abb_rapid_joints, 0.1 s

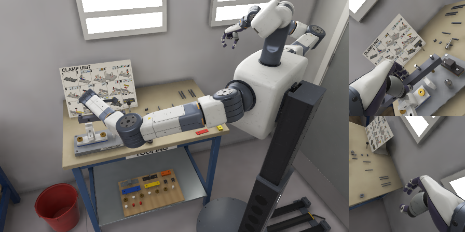R joints 74 93 -56 121 88 -70 20, 451 -400 386, 0 -1 -100, 99 17 0, 36, tips 15 21 124, 24 72 125, 6 72 125, -10 40 66, -22 39 59. L joints 68 51 -72 61 103 -51 -44, 683 362 178, 6 -3 -100, -75 66 -7, 14, tips 15 -31 124, 21 -61 126, 4 -60 126, -12 -59 122, -27 -56 109. Torso joints 835. Base. Camera -261 879 1015, 51 -58 -63, -74 -67 2
T_ROB_R: MoveAbsJ [74.1,93.5,-56.5,121.0,87.5,-69.6,19.8], vmax, fine, tool0;
T_ROB_R: g_MoveTo 35.6;
T_ROB_R: Set_thumb [14.7,21.5,124.4];
T_ROB_R: Set_index [23.8,72.1,125.2];
T_ROB_R: Set_middle [6.5,72.1,125.4];
T_ROB_R: Set_ring [-9.9,40.4,65.8];
T_ROB_R: Set_little [-21.6,38.9,59.3];
T_ROB_L: MoveAbsJ [67.8,50.8,-71.6,61.3,103.5,-50.7,-43.5], vmax, fine, tool0;
T_ROB_L: g_MoveTo 14.2;
T_ROB_L: Set_thumb [15.0,-31.4,124.5];
T_ROB_L: Set_index [21.3,-61.1,125.9];
T_ROB_L: Set_middle [4.0,-60.0,125.6];
T_ROB_L: Set_ring [-12.1,-58.7,121.8];
T_ROB_L: Set_little [-27.2,-55.9,109.0];
Set_torso [834.7];
Set_base [0.0,0.0,0.0];

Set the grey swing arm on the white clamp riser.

T_ROB_R: MoveAbsJ [74.1,94.0,-56.6,121.2,87.8,-69.2,19.6], vmax, fine, tool0;
T_ROB_R: g_MoveTo 35.7;
T_ROB_R: Set_thumb [14.8,20.7,124.4];
T_ROB_R: Set_middle [6.5,72.0,125.4];
T_ROB_R: Set_little [-21.3,38.8,59.3];
T_ROB_L: MoveAbsJ [66.6,50.4,-70.7,59.4,104.1,-50.4,-46.3], vmax, fine, tool0;
T_ROB_L: g_MoveTo 0.5;
T_ROB_L: Set_thumb [15.1,-60.9,112.3];
T_ROB_L: Set_index [20.1,-42.1,118.2];
T_ROB_L: Set_middle [4.4,-51.9,121.9];
T_ROB_L: Set_ring [-12.5,-56.1,120.8];
T_ROB_L: Set_little [-27.1,-55.6,108.9];
Set_base [0.0,0.1,0.0];
